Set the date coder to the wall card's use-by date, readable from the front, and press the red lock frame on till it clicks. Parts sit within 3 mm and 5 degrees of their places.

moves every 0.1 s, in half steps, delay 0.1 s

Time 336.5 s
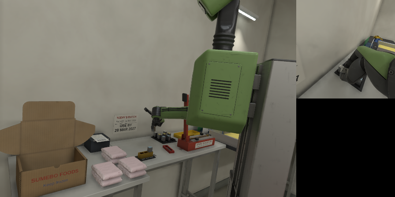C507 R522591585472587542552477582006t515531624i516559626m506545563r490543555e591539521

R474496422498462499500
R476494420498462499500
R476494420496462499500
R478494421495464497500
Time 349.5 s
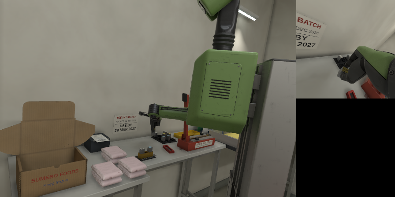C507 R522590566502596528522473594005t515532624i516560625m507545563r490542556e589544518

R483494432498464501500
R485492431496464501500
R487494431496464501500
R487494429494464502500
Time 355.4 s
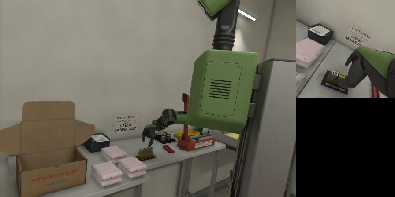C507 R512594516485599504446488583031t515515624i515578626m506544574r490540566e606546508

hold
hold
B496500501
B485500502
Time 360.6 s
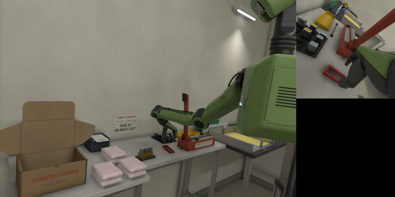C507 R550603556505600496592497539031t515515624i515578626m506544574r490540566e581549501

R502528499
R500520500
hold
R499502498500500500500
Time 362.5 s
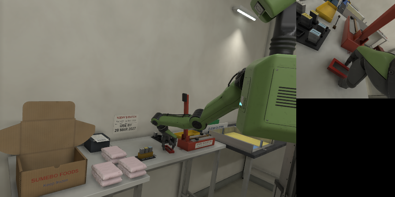C507 R550615556502600494592500538030t515515624i515577626m506544574r490540566e578549499

Rt500504500i500494500
Rt500504500i499494500
Ri500494499
Rt500504500
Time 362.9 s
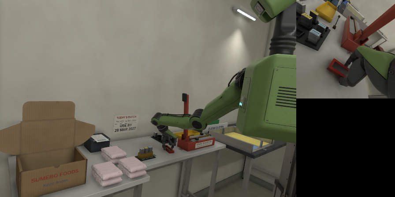C507 R550615556502600494592500538021t515521624i515570626m506544574r490540566e578549499

Ri500494499
Rt501510498i501490498m500500497r500500497
Rt501514497i502485496
Rt501514497m500500497r500500497
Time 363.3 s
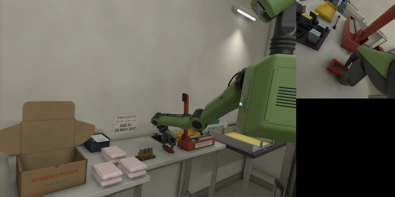C507 R550615556502600494592500538019t515522624i515568625m506544571r490540564e578549499

R499496498t501515497i502485496m500500497r500500497
R499490498m500500497
R500484500499500498500m500500497r500500497
R500478500
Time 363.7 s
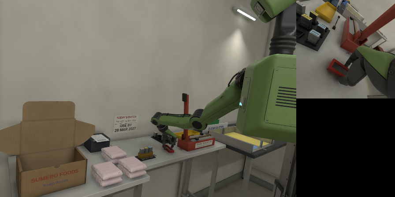C507 R550613556503600494592500538019t515522624i516568625m506544568r490540560e579549500

R498470501501500498500m500500497r500501497
R498464501501498498500
R492466502500490500500
R486474502501482502500m500501498r500501498
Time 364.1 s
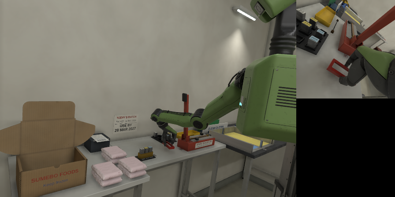C507 R549606556504600495591499541019t515522624i515568625m506544565r490541558e580549501

R482484501499474504500
R477492500499470504500
R472492495499466504500
R470488490497464505500
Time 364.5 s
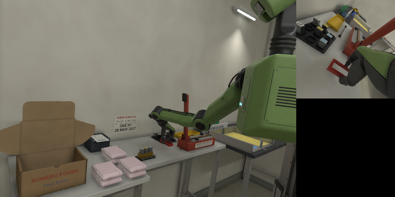C507 R544604556502600495580502560019t515522624i515568625m506545564r490542556e584551500

R470484483497464503500
R471484477496464501500
R470484473496462501500
R470484473496462501500
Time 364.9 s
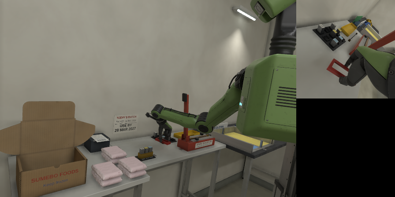C507 R538600551502600493561504579019t515522624i515568625m506545564r490542556e587554499

R470486473496462501500
R470486473498462501500
R469486471498464501500
R471486469498464501500
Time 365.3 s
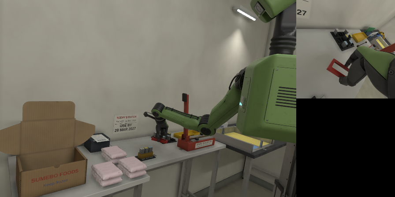C507 R532597546504600492536506593019t515522624i515568625m506545564r490542556e589556497

R470486467500462500500
R471484464500462500500
R471486464500462500500
R471486464500462500500
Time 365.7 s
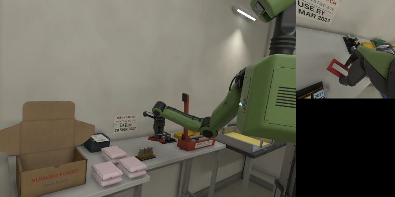C507 R527594539506600493512506599019t515522624i515568625m506545564r490542556e591558495

R471486464502464501500
R473486464502464501500
R473488462502462499500
R473490462504462499500
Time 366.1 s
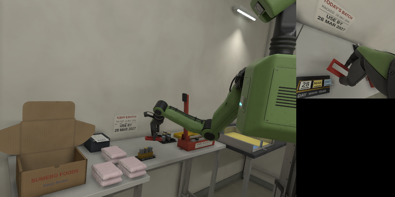C507 R521591531508600498480504598019t515522624i515568625m506545564r490542556e592561492

R475492461504462501500
R477496461504464501500
R478500465504466501500
R479504468504468501500
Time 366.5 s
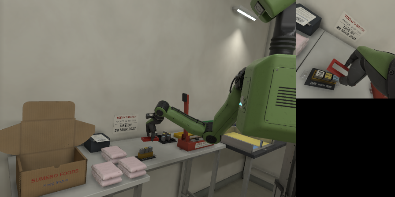C507 R516590524507600503457501590019t515522624i515568625m506545564r490542556e593563489

R484514471504472501500
R487522477502478501500
R492530486501486502500
R496534493498494501500
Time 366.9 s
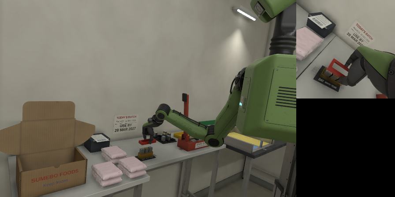C507 R513594519506600507440498580019t515522624i515568625m506545564r490542556e596566485

R498528499498498501500
R498518501
R500508500
hold
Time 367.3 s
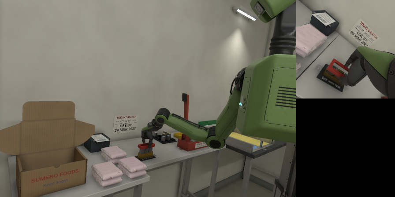C507 R513598519506600506439499580019t515522624i515568625m506545564r490542556e596567484

hold
hold
R499506502500498500500
R497512503500496500500
R499514502
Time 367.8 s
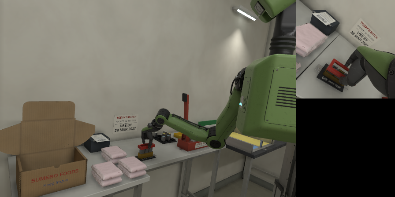C507 R512599519506600506439498579019t515522624i515568625m506545564r490542556e597567484

R500510500
R500508500
R500508500
R500510500
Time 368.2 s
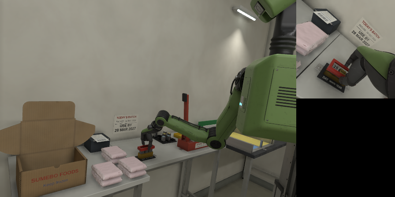C507 R512602519505600506438499578019t515522624i515568625m506545564r490542556e597567483

R500510500
hold
hold
hold
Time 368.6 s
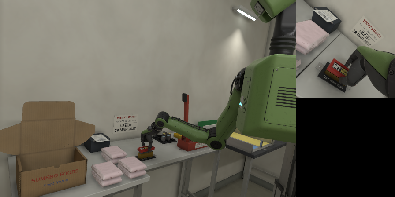C507 R512603519505600506438499578019t515522624i515568625m506545564r490542556e597568483

R499504498
R500512500498500501500
R500516500
R500516500
R500516500
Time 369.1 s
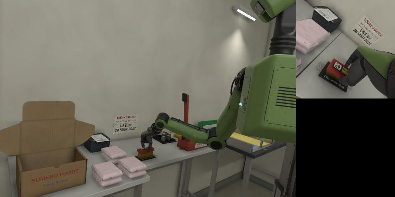C507 R512606519505600505438499579019t515522624i515568625m506545564r490542556e597568482

R500514500498500501500
hold
R500502500
hold
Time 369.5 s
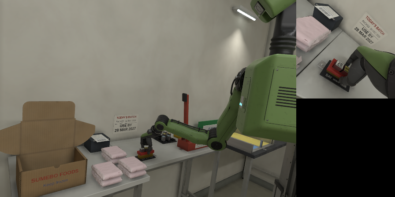C507 R512608519505600504438500579019t515522624i515568625m506545564r490542556e597568482

hold
Rt503529491i504474491r500500501
R500502500t506545480i508459480m500500501
R501504498t507552472i509452471
R501508498m500500499r500501500
R502514499i511450470r500501499
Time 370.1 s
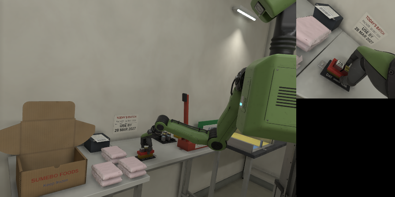C507 R512608519505600504438500578016t514525624i515569625m506545564r490542557e598568482

R501518502498500501500t508548474
R499524502i511447469
R501528502
R501532502
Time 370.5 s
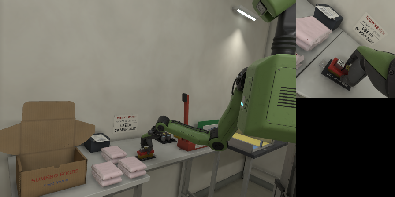C507 R513609518503600504438499578015t514528623i514572624m506545563r490543556e598569481

R501534504
R499534504t508546475i512447471
R499536504497500497500
hold
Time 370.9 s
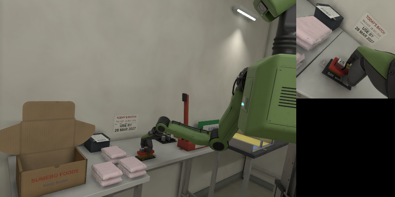C507 R513610518503600504438499578015t513528623i514572624m506545562r490543556e598569481

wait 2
R502522506
R501514504
R499506504499500498500
R499498504
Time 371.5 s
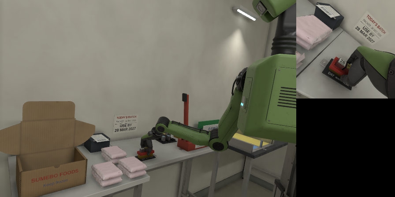C507 R513610518504600504438500578015t513528623i514572624m506545563r490543556e598569481

R499494504
R499494502
R499494502500500500500
hold
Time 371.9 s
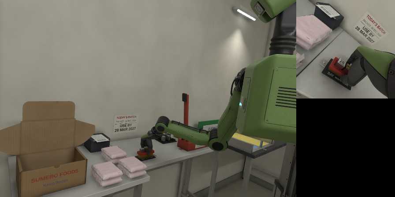C507 R513610518505600504438500578015t514528623i514572624m506545563r490543556e599569481

hold
Rt503526491i505470491
R499496502t499500500i500499500
R499498502t500499500i500502500
Rt500499499i499504499
R500498500t500499499i499504500
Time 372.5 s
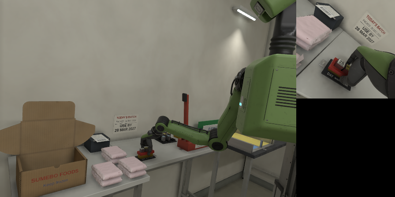C507 R513609518504600504438500578020t514524623i514574624m506545563r490543556e598569481

Rt500490500i500508501m500499503r500499502
R500496500t501479500i501516501m500499507r500498506
R500492500t501483501i501512501m500498507r500497507
R500486500502500499500t501491501i501505500m500500506r500498506
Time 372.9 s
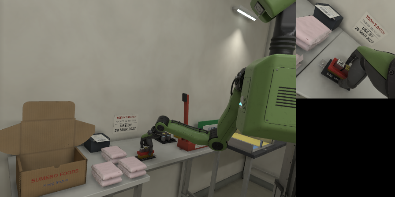C507 R513608518505600504438500579043t515507624i515588625m506543569r490541561e598569482

R500482500t500499501i500499500m500500505r500499504
R500476500i500498500r500500503
R500470500502502499500t500501500
R499458498502502499500m500500501
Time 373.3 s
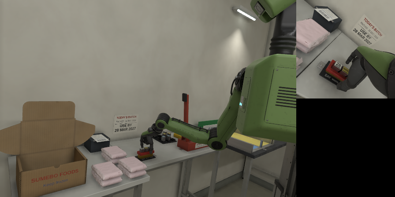C507 R513604518505600505438499579044t515506625i515587626m506543573r490540565e598568482

R501450496504502499500
R510442485506498498500
R521438471506494500500
R531436460507490502500
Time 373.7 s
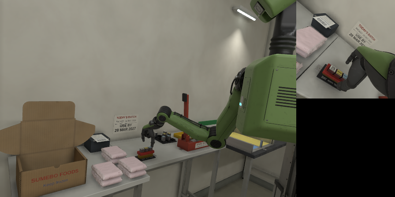C507 R515591515505599509437496578043t515507624i515587626m506543574r490540566e599567485

R535436453507490502500
R533444456506490500500
R527456463504492501500
R518468474502494501500
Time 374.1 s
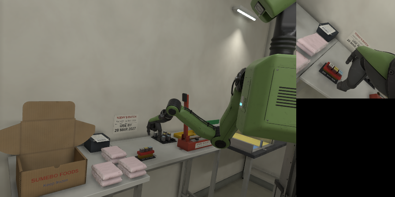C507 R522579507502599514432491573043t515507624i515587626m506543574r490540566e604567486

R512478482502496501500
R508490490
hold
hold
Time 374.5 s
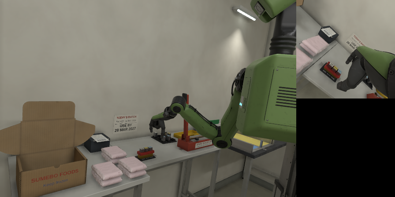C507 R524576504501599515431490572043t515507624i515587626m506543574r490540566e605567486

hold
hold
hold
hold
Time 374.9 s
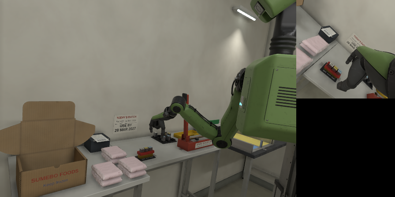C507 R524576504501599515431490572043t515507624i515587626m506543574r490540566e605567486

hold
hold
hold
hold
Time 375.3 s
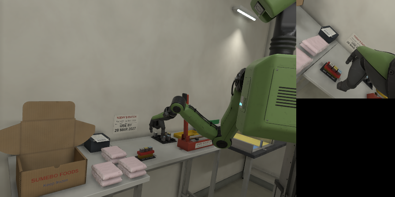C507 R524576504501599515431490572043t515507624i515587626m506543574r490540566e605567486

done
